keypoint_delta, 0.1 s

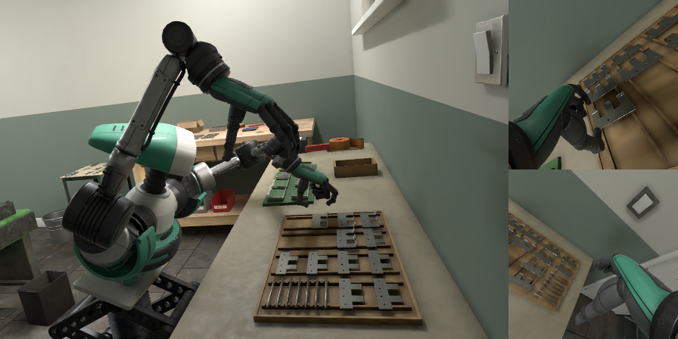R -7 131 624, -1 100 0, 98 1 -20, 96, tips 15 -12 123, 21 106 124, 4 106 125, -13 107 122, -28 104 102. L 140 402 1034, 3 100 -2, -98 3 19, 33, tips 15 -14 109, 16 -80 109, 6 -44 74, -10 -40 66, -22 -39 59. Base. Camera 1304, -3 25 97, 99 13 0

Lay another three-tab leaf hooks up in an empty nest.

R499499501501501499501500499 L499511480497501499506500498t500499500i500500500m500500500r500500500l500500499
